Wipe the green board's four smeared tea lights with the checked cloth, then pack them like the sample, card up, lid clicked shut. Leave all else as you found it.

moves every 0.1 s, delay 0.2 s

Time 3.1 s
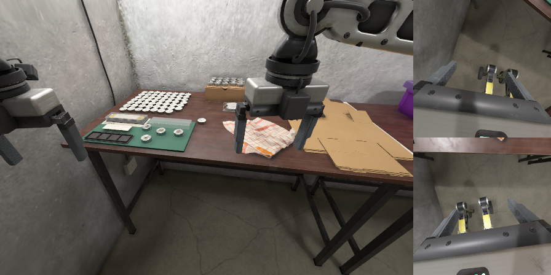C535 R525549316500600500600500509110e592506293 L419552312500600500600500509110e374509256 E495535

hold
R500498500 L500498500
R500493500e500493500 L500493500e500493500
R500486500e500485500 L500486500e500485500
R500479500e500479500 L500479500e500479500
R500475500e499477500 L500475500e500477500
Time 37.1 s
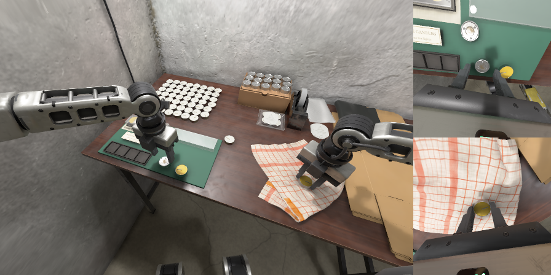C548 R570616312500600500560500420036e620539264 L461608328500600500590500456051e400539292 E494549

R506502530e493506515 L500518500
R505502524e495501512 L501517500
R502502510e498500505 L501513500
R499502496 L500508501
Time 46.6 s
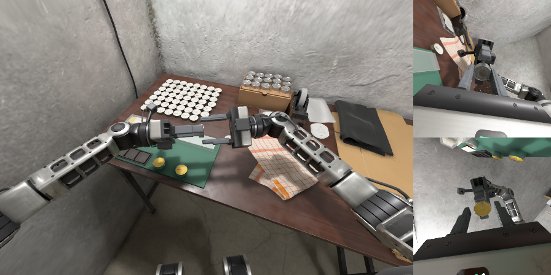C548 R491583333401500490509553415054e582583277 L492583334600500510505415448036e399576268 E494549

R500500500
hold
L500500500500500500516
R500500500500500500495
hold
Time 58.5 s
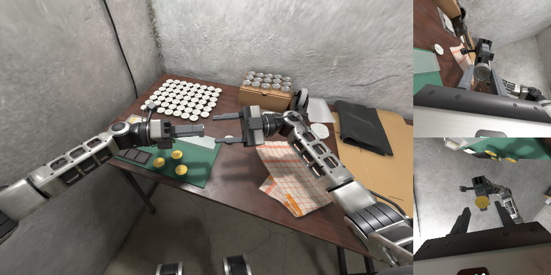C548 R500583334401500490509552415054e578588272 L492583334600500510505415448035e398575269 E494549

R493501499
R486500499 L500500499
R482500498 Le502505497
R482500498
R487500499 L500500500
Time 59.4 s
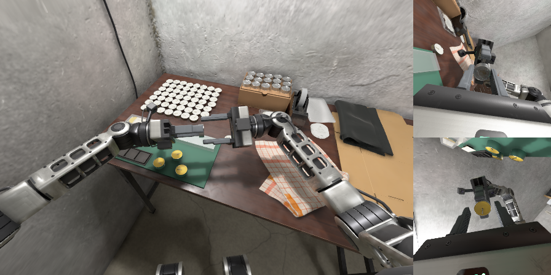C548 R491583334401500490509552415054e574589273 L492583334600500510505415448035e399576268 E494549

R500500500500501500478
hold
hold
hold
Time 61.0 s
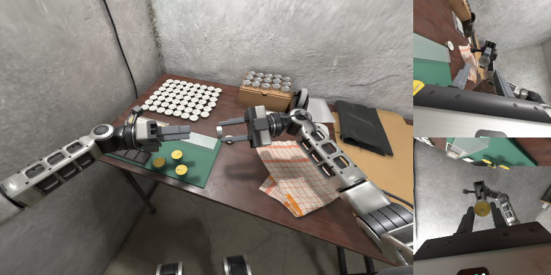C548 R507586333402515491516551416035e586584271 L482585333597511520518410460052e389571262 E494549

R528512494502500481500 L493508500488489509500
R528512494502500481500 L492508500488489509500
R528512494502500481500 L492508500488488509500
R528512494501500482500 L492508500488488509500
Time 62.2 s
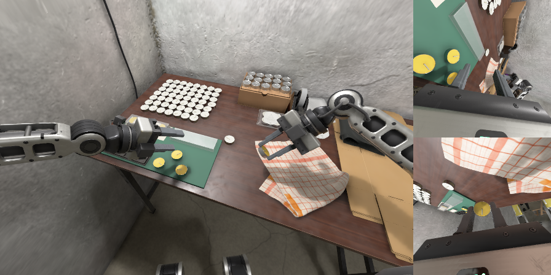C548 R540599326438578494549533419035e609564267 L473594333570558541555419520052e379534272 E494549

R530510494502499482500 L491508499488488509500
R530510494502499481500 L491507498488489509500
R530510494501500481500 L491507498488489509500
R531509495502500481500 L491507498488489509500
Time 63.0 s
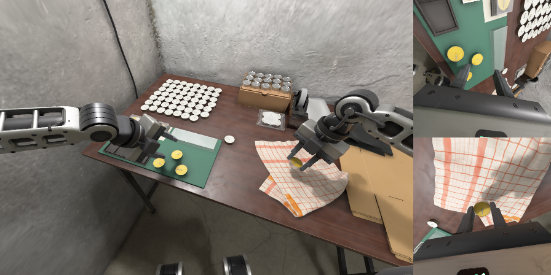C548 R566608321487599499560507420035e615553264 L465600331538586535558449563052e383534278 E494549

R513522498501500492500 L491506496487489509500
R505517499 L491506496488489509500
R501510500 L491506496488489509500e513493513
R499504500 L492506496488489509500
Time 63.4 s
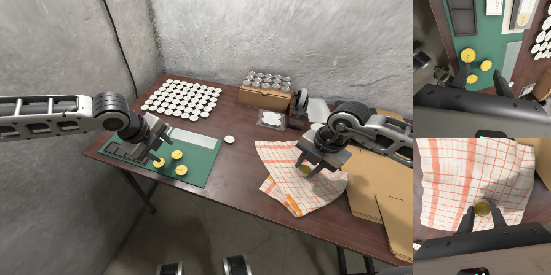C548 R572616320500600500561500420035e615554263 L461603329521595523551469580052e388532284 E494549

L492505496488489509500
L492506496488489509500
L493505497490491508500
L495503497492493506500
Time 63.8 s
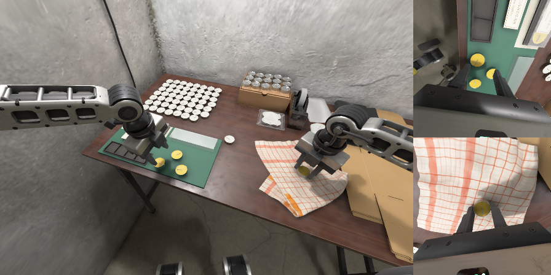C548 R572616320500600500561500421035e615555263 L458605328506600507540491591052e394531289 E494549

L497501498496496503500
hold
L500500500500500500500
hold
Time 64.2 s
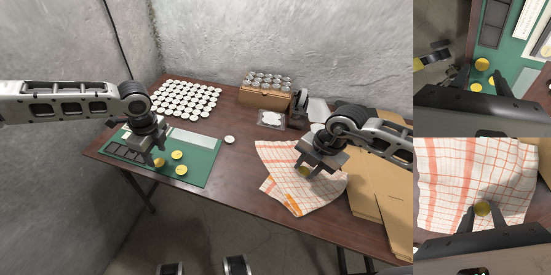C548 R572616320500600500561500421035e615555263 L456606327500600500534500594052e397531291 E494549

hold
R507501497 L500505500
R518502493 L500512500
R519502493 L499517500
R511502496 L499518501
R496502501 L499515501
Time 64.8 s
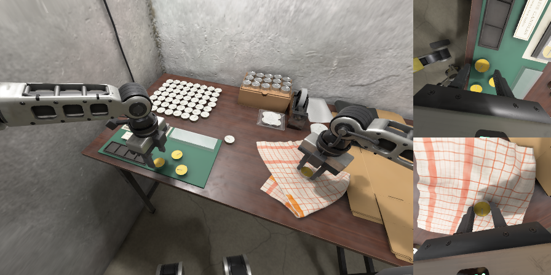C548 R576616319500600501561501420035e618550260 L456609327500600500534500594052e398533291 E494549

R482502506 L500510500
R473502509 L500505500
R470502510
R477502508 L500501500499500500500
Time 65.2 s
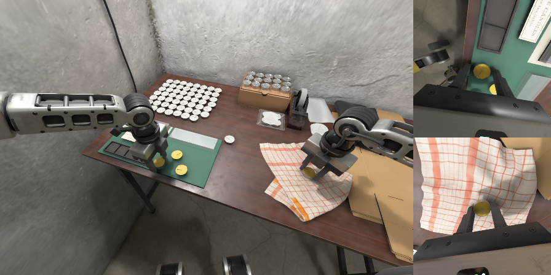C548 R573616320500600501561500421035e615555263 L456615327500600500534500594052e398535291 E494549

R489502503
R504502498
R518502493e509491487
R526502490
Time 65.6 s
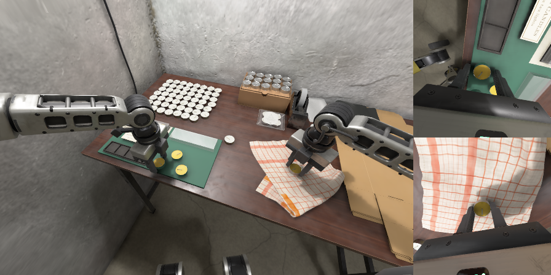C548 R566616322500600500561500420035e612559266 L456615327500600499534500594052e398536291 E494549

R529502489
R522502492
R511502496 L500500500500500500481
R496502501
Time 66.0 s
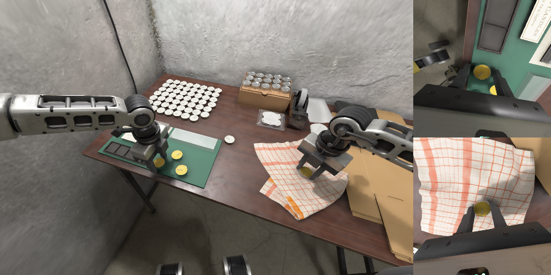C548 R576617319500600501561501421035e618551259 L456615327500600499534500594052e398536291 E494549

R482502505
R480502506 L500500500500500500496
R489502503499500500500
hold
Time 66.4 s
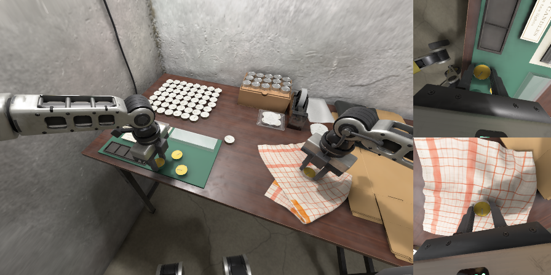C548 R573617320500600501561500421035e615555262 L456615327500600500534500594036e398536291 E494549

hold
R499490499 L499492501
R495479499 L496484502
R480475499 L486480506e492486496
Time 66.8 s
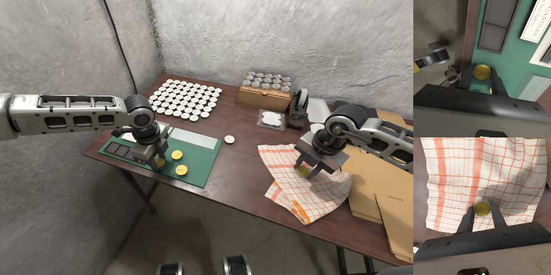C548 R571616320500600500561500421035e615555263 L456615327500600499534500594036e398535291 E494549

R463480498 L476483511
R451488497 L469489514
R447494497 L468496514
R446498497e471518531 L476504510
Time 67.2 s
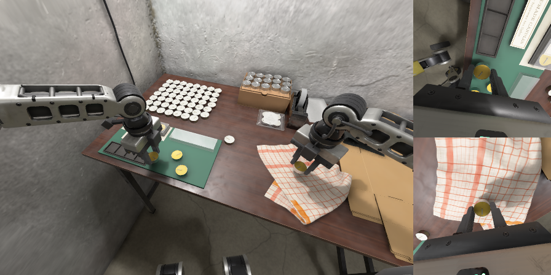C548 R561607320500600500561500420035e609561270 L449608330500600500534500594036e393531288 E494549

R446499497e472506535 L487509505501500501500
R446499497e472498537 L495508502
R446498496e469496536
R446498496e465496534
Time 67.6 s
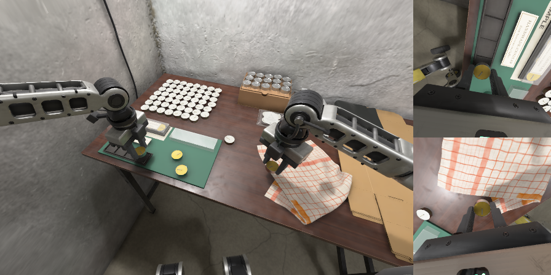C548 R541606318501600500561500420035e600565280 L440609333500600500534500594036e391531286 E494549

R446499497e461497532
R446499497e458494530
R446499496e456495526
R446498496e454492523
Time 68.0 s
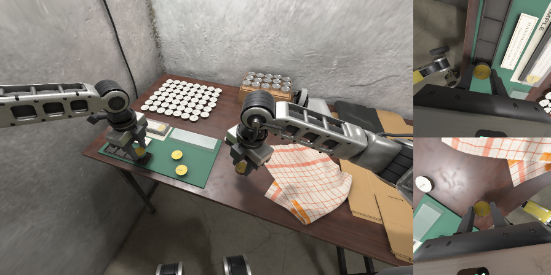C548 R517606317501600500561500420035e585563295 L440609334499600500534500594036e391532286 E494549

R449502497e456495517
R463514498
R479526499
R492524500
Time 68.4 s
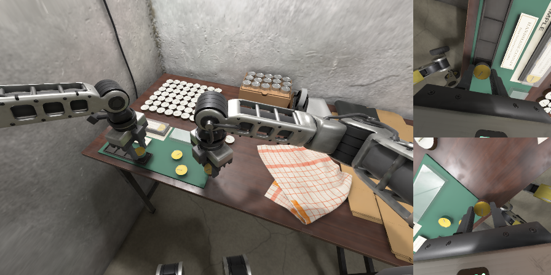C548 R493606315501600500561499421035e562561305 L440609334499600500534500594036e391532286 E494549

R498515500500500501515
R501506500
R501502500
hold
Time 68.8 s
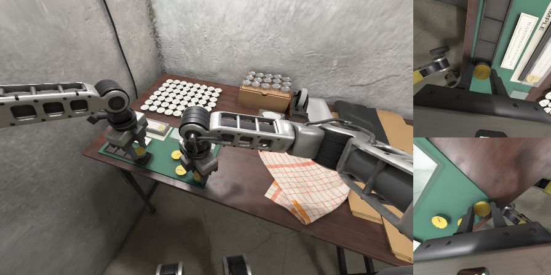C548 R489615315500600500561500420050e560564304 L440609334499600500534500594036e391532286 E494549

R500498500
R502488500
R507477501
R520470503
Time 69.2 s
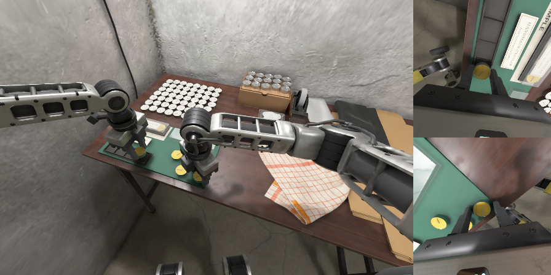C548 R489614315500600500561500420050e561563304 L440609334499600500534500594036e391532286 E494549

R535470505
R546475506
R551481507
R552484507
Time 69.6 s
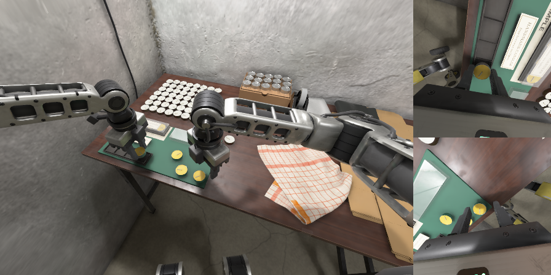C548 R500602316499600500561500420050e573557304 L440609334499600500534500594036e391532286 E494549

R552484507
R553484507
R553484507
R552485507
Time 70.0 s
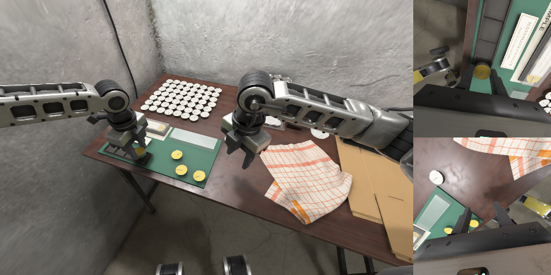C548 R522595319499600500561500420050e593551297 L440609334500600500534500594036e391532286 E494549

R549485506
R539488505
R527492504
R514496502
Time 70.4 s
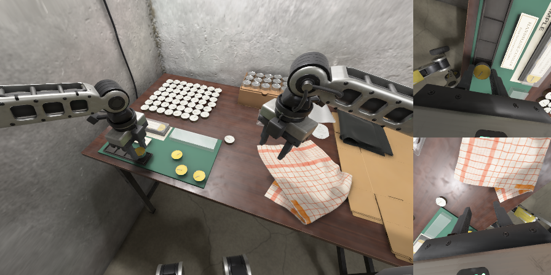C548 R541589322499600500561500421050e604545288 L440609334499600500534500594036e391532286 E494549

R505499501
hold
hold
L502490499498500498500
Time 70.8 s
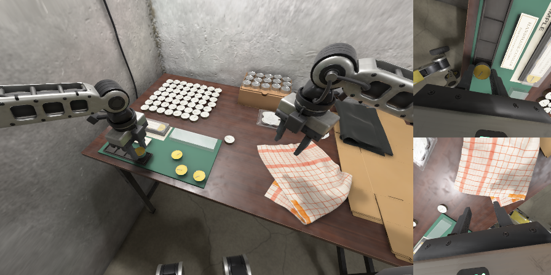C548 R549587323500600500561500421050e609542284 L440609334499600500534500594036e391532286 E494549

L504482497496500496500
L508483494493500492500
L511490491489500489500
L512493489488500487500
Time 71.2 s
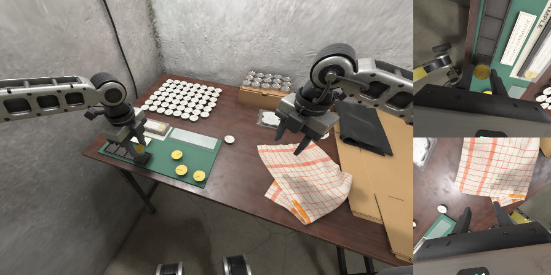C548 R549587323500600500561500420050e609542284 L442604333506600495534503594036e390530285 E494549

L513493489488500486500
L513492489488500486500
L514492490487500486500
L514492490487500486500e504506503
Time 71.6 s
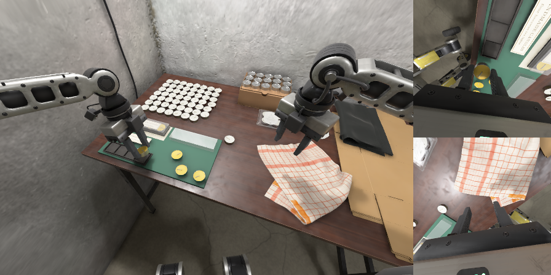C548 R549587323500600500561500420050e609542284 L447601328525594477535513593036e390534285 E494549

L513492490488500486500
L512491490488500487500
L512491489487500487500
L512491490487500486500
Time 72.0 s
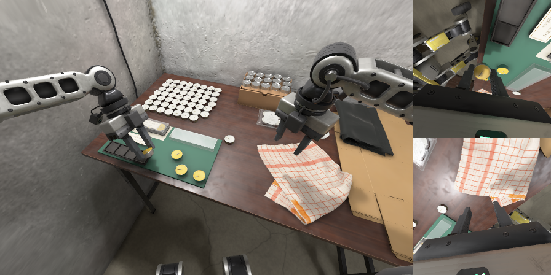C548 R549586323500600500561500420050e609542284 L453597324543581461539522589036e391536286 E494549

L512490490488500486500
L512490490488500486500
L512490491488500487500
L512490491488500487500
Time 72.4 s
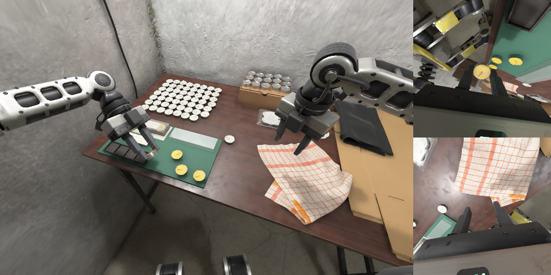C548 R549586323500600500561500420050e609542284 L458593319558563448544530585036e393542286 E494549

L511490491488500486500
L510490491487500486500
L510490492488500487500
L509492493491500490500
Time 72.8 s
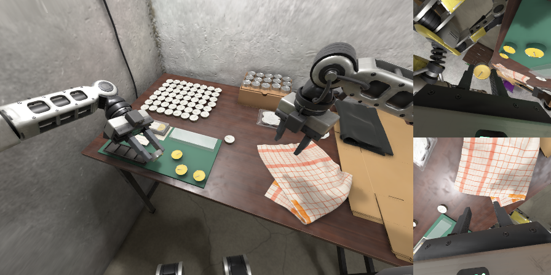C548 R549586323500600500561500420050e609542284 L463588316568539438551535579036e396548286 E494549

L506494495494500493500
hold
L501499500499500499500
hold
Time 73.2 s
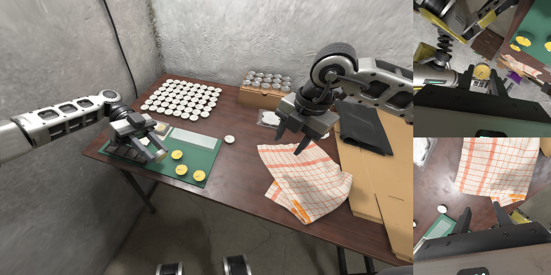C548 R549586323500600500561500420050e609542284 L465586313572526435555536575036e397551286 E494549

hold
L498503501502500503500
L495506503505500507500
L492508506509500510500
L490509508512500512500e493483501
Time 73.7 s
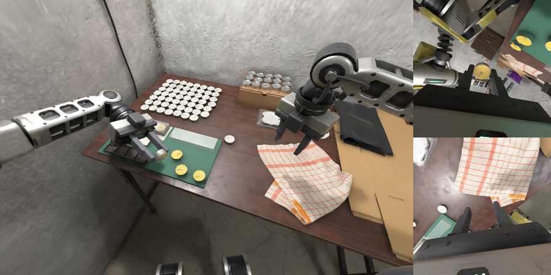C548 R549586323500600500561500420050e609542284 L465586314571527435555537575036e397551286 E494549

L489510509512500513500
L488510510512500514500
L488511509512500514500
L488510510513500514500
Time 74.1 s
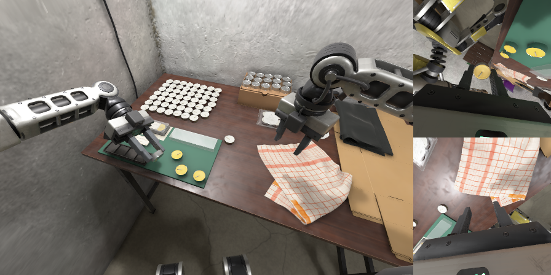C548 R549587323500600500561500420050e609542284 L461590317564550442548533581036e394544286 E494549

L488510510513500514500
L488509510512500514500
L488509510512500513500
L488509510513500513500
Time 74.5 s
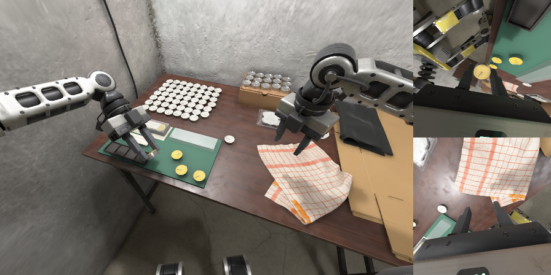C548 R549587323500600500561500420050e609542284 L456594321553570452542527586036e393540286 E494549

L487509509513500514500
L487508510512500514500
L487508510512500513500
L487508511512500513500
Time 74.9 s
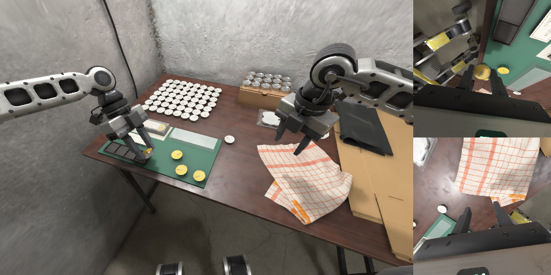C548 R549587323500600500561500420050e609542284 L451598325537587467538519591036e391535285 E494549

L487508510512500514500e499488500
L488507510512500514500
L488507510512500513500
L488509510511500512500
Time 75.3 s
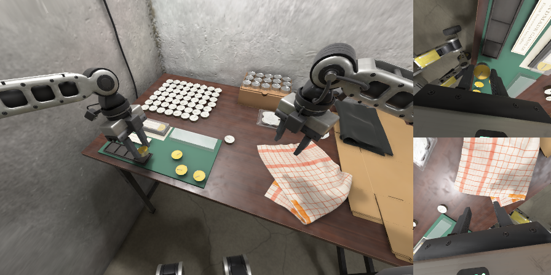C548 R549587323500600500561500420050e609542284 L444602330516598485534509594036e390531285 E494549

L491514507508500509500
L496517504505500505500
L498513501
hold
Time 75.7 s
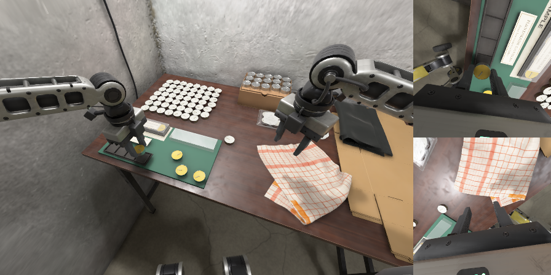C548 R549587323500600500561500420050e609542284 L440607333501600499534501594036e391531286 E494549

hold
hold
L500506500
L500512500
